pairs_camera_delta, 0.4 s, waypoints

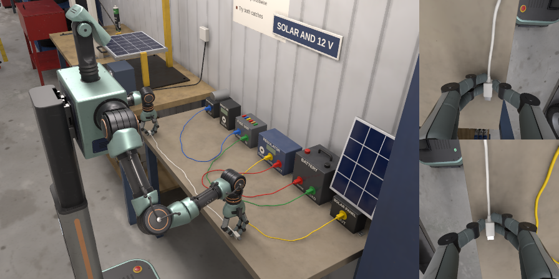R 96 354 1502, 5 89 46, 87 -27 41, 10, tips 0 -14 145, 12 11 146, -12 16 146. L -328 -38 2150, -3 81 59, -88 26 -41, 8, tips 0 12 144, 12 -10 145, -12 -15 146. Base. Camera 1964, -1 -85 -52

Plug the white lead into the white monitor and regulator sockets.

R: position x=-2 y=-13 z=-6 rotation rx=-0.3 ry=+0.3 rz=+0.4 grip=-10 thumb thumb_x=+0 thumb_y=+25 thumb_z=-14 index index_x=+0 index_y=-19 index_z=-9 middle middle_x=+0 middle_y=-20 middle_z=-9 | L: position x=+0 y=-11 z=-11 rotation rx=-0.1 ry=-0.2 rz=+0.3 grip=-8 thumb thumb_x=+0 thumb_y=-24 thumb_z=-13 index index_x=+0 index_y=+19 index_z=-8 middle middle_x=+0 middle_y=+19 middle_z=-8 | base forward=+0 left=+0 turn_left=+0.0
